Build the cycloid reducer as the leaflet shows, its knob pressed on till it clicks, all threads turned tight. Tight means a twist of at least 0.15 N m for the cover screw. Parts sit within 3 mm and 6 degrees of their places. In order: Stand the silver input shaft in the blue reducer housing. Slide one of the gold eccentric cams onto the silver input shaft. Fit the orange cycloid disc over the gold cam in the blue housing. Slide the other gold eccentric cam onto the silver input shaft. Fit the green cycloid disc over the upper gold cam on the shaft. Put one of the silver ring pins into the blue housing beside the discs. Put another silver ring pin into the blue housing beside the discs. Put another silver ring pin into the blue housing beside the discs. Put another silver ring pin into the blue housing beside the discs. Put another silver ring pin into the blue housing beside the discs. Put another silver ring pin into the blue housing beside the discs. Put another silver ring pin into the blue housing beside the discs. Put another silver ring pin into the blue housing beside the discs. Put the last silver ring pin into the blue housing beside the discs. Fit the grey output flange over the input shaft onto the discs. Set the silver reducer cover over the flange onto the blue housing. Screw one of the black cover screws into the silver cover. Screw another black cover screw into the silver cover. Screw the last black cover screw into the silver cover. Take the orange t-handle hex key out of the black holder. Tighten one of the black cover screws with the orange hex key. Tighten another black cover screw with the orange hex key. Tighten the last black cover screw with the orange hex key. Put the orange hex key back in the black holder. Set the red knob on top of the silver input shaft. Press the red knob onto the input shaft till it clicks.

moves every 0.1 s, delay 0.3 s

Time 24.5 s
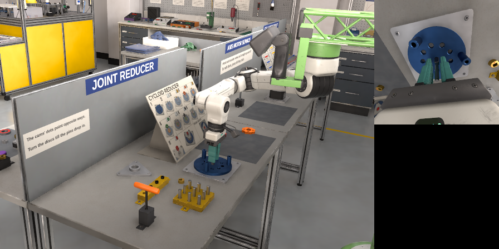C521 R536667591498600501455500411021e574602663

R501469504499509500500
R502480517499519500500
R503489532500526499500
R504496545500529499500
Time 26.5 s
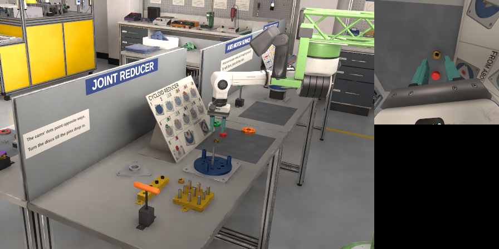C521 R543665657500600500403500523039e623601676

hold
R500506499
R500513500
R500519500
R500521500
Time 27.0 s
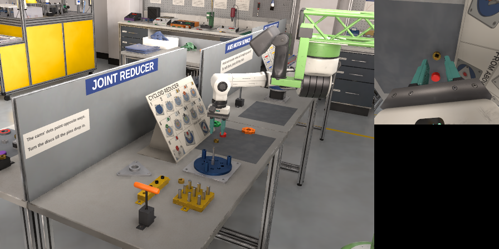C521 R543667657500600500403500523039e623603676

R500518499
R500512500
R500506500
hold
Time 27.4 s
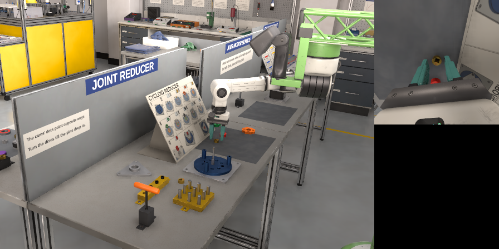C521 R543675657500600500403500523039e623606675

hold
hold
R500499500500500500460
hold
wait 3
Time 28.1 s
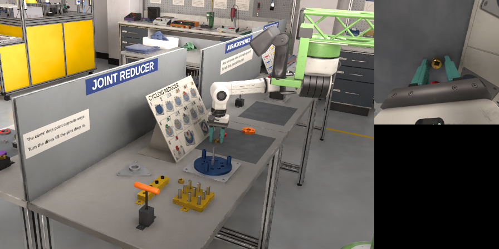C521 R543677657500600500403500523039e623608675

hold
hold
hold
hold
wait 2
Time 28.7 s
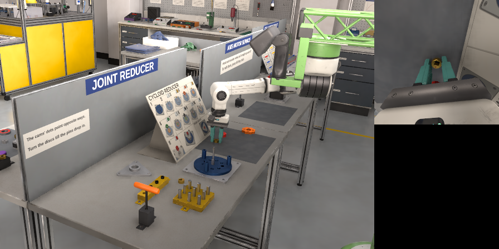C521 R543677657500600500403500523023e623608675

hold
R500492499500499500500
R500483495500498500500e499493502
R499472484500496500500e495489503
R497466473500495500500e489487503
R497465463500495500500e484486503
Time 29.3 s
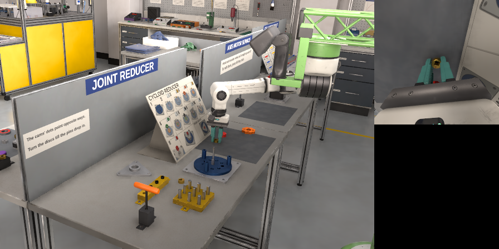C521 R543676657500600500403500523022e623607675

R497468457500495500500e477488501
R496472454500495500500
R496475452500496500500
R496477451500496500500
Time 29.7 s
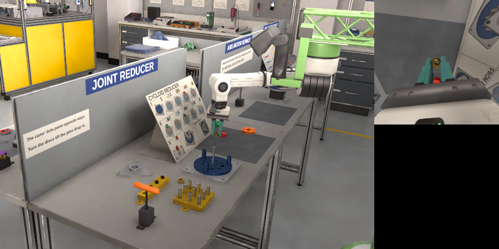C521 R542663647500600500401500517022e619602676

R496478451500496500500
R496480450499496499500
R496482449499496499500e455496488
R496484449500496500500e452498483
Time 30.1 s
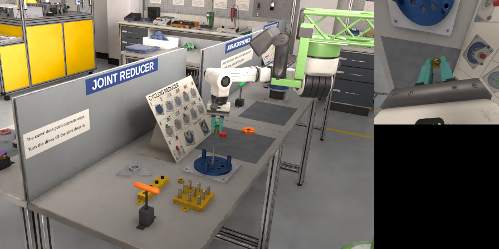C521 R540653627499600500401499510022e606597676

R496488450500495500500e452497480
R497494456500494500500
R497501465499494500500
R498506479499496500500
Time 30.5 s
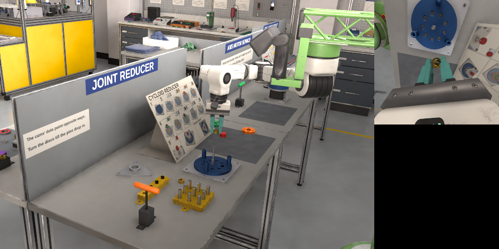C521 R537645606500600500400500505022e587595671

R499509491500498500500
R500506498
hold
hold
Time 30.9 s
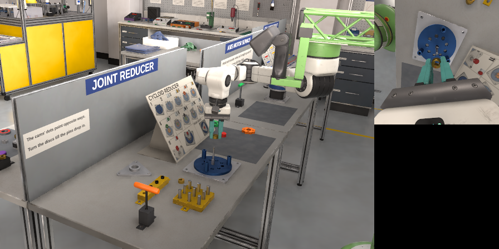C521 R536645592500600500400500497022e573595665

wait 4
R500507501
R500515501
R500518501500501500500
R500516501
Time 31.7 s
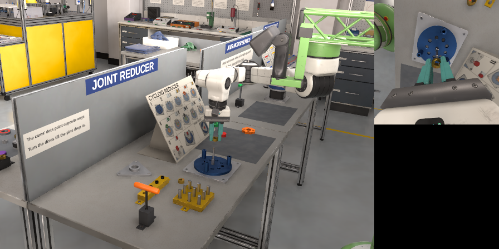C521 R536646591500600500400500496022e573596664

R500516501
R500517500
R501524499
R501528499
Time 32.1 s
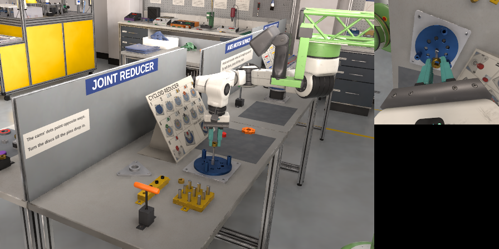C521 R536653592500600500400500497022e574599664

R501525500
R500518500e504513499
R500515500
R500515500
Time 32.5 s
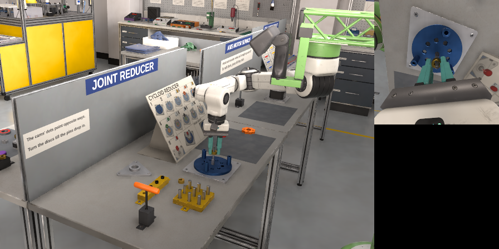C521 R536662591500600500400500497022e575604664

R500514500
R500511500
hold
R500501500
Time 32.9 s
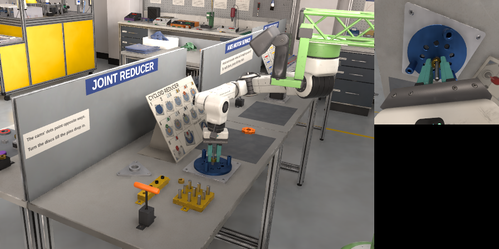C521 R536670591500600500400500497022e577609663

hold
hold
R500501500500500500510
hold
R500500500
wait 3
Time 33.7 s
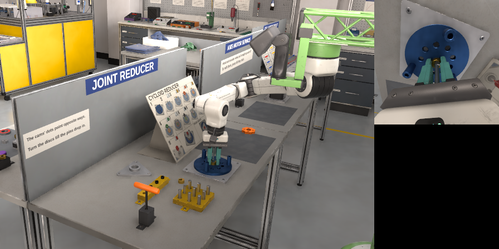C521 R536672591500600500400500497022e577610663

hold
hold
R500490500
R500479500500500500540
R500463501500501500540
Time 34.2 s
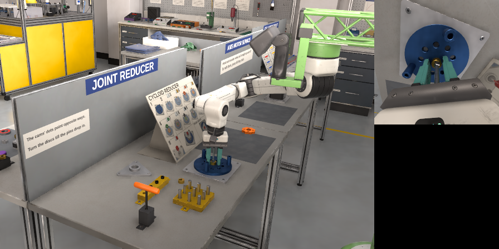C521 R536673591500600500400500497032e577610663

R501452502500502500540e496477504
R504451508500506500540
R508458515500512500540
R514467529500515500540
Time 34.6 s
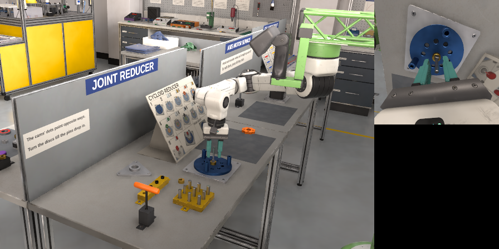C521 R536662592500600500400500498032e576605664

R519475540500515500535
R522484549500514500500e558494524
R524491551500513499500
R525497553500512499500
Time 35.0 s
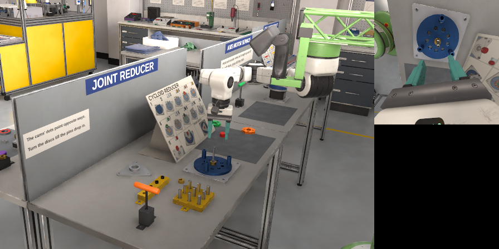C521 R540645600500600500401500515060e581596668

R524499553500511500500
R524503553500511500500
R524505552500511500500e563505500
R525507552500510500500
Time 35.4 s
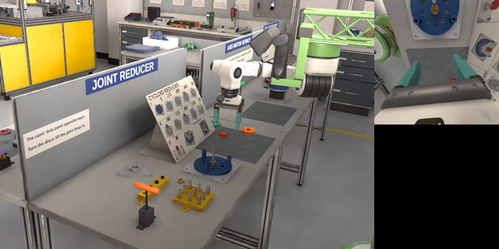C521 R550642621500600500405500533082e607594676

R524509552501510500500
R524510552501510499500
R524512552500510499500
R524513552500510500500
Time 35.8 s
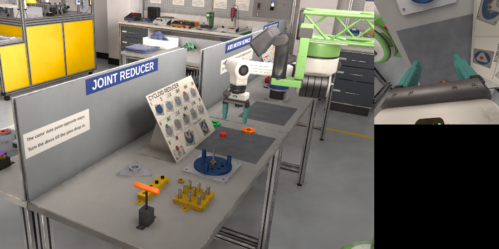C521 R561644643499600499411500546082e634596676

R524514551501510500500e532507488
R523515550501511500500
R523517550500512500500
R523519549500514500500
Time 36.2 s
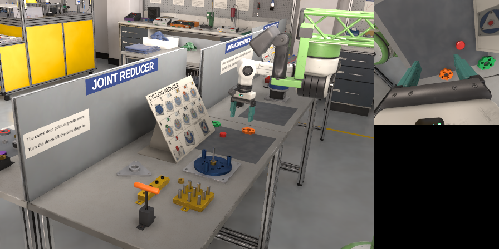C521 R572650664500600499419500559082e652596671

R521521546501515500500
R516521536501516500500
R511520524500515500500
R505517512500510500500
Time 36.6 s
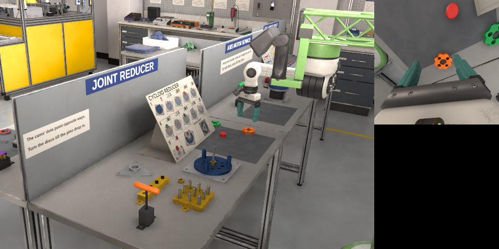C521 R582657685500600499431501573082e661599667

R502514504e500511497
R500508500
R500503499
hold
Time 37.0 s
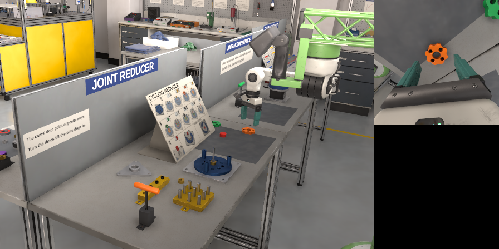C521 R586665693500600499445501584082e663603665

hold
hold
R500506500
R499513500
R499519500
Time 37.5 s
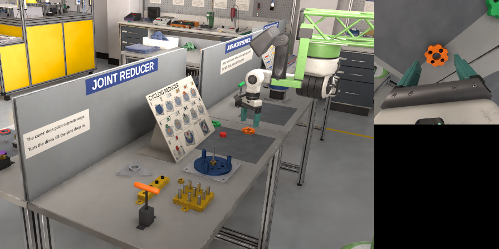C521 R586667693500600499445500584082e663605665

R499521500
R500518500
R500512499
R500506500
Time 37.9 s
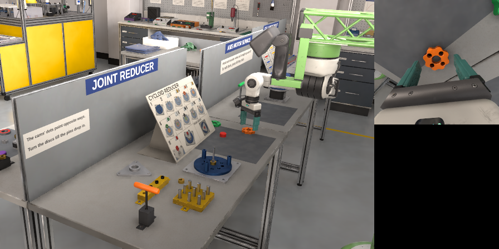C521 R585673693500600499445500584082e663607664

R500502500
hold
hold
R500499500500500500460
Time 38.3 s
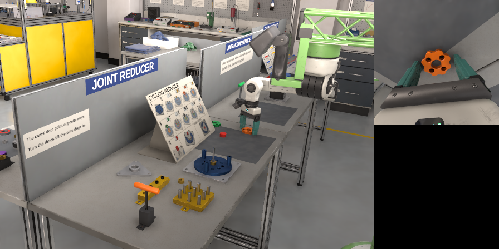C521 R585677693500600499445500583082e662610663

R500499500500500500460
R500500500500500500460
R500500500
R500500500500500500460
R500499500500500500460
R500499500501500500490
R500500500501500500490
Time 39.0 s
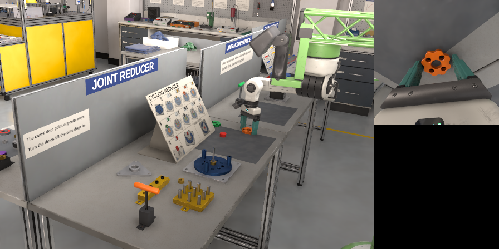C521 R585677693500600499445500583070e662610664

R500500500500500500490
hold
hold
hold
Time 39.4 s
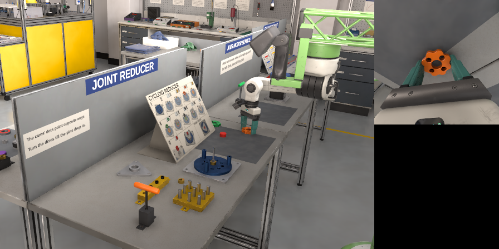C521 R585677693500600500445500583065e662610664

hold
R499492497500498500500
R497484492500496500500
R491477479500493500500
R484475464500492500500e495494504
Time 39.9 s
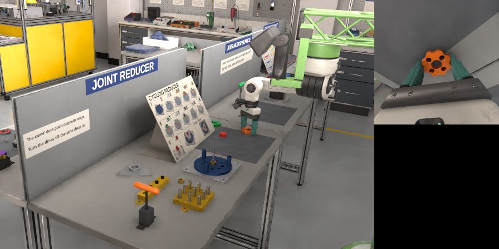C521 R585677693500600500445500583065e662610664

R479475455500492500500
R477479451500493500500
R477482450499493500500
R477484449499494500500
